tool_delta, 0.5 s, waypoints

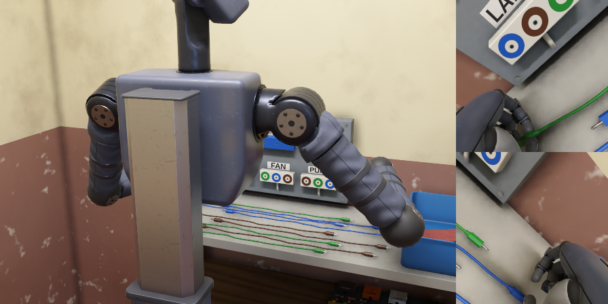R 448 638 1427, 9 100 0, 34 -3 94, 8, tips 17 30 107, 18 63 108, 6 44 74, -10 40 66, -21 39 59. L -98 668 1689, -7 100 7, -39 4 -92, 0, tips 17 -37 105, 19 -57 107, 6 -43 66, -10 -40 59, -21 -40 53. Base. Camera 673, 0 28 96, 100 2 0

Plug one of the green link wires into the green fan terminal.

R500500499500500500499t500500500i500500500m500500499r500500500l500500500 L496516458499500500500t503481488i505521485m500499496r499498497l500499499 B500500501
